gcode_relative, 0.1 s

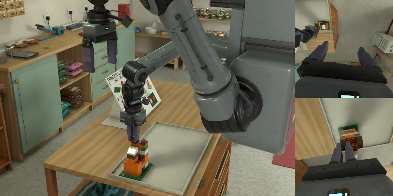R 503 -27 140, -1 0 -100, -99 -14 1, 14. L 440 230 532, 0 0 -100, 0 100 0, 94. Base. Camera -202 997 831, 49 -78 -38, -85 -53 0

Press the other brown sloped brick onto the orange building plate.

T1 G91 G1 X0.0 Y0.0 Z0.0 A0.0 B0.0 C0.0 S29.4
